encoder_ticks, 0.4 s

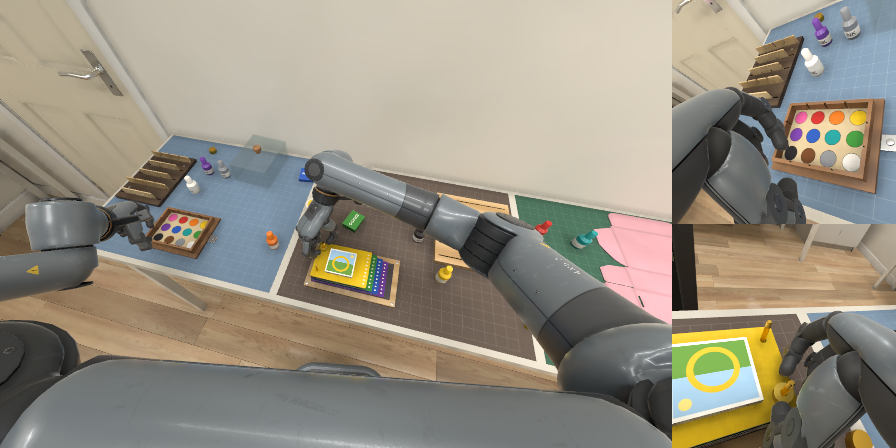R joints 55 16 -61 77 90 -88 -61, 441 61 47, -15 -23 -96, -64 76 -9, 14, tips 17 25 108, 26 66 109, 6 44 71, -13 40 63. L joints 58 121 -107 134 18 -36 106, 403 466 132, -1 -1 -100, -85 -53 1, 15, tips 18 -24 107, 26 -68 109, 6 -44 75, -13 -40 66. Torso joints 698. Base. Head 4 56. Camera 121 5 641, 56 4 -83, 7 -100 0
2673,2231,1349,2921,3077,1041,1350,14,17,25,108,26,66,109,6,44,71,-13,40,63,2705,3429,831,3576,2252,1633,3257,15,18,-24,107,26,-68,109,6,-44,75,-13,-40,66,698,0,0,2048,2092,2685

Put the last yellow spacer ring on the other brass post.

2676,2236,1354,2932,3080,1036,1358,15,17,24,107,26,68,109,6,44,75,-13,40,66,2705,3429,830,3576,2252,1633,3257,16,18,-24,107,26,-68,109,6,-44,75,-13,-40,66,698,0,0,2048,2092,2684
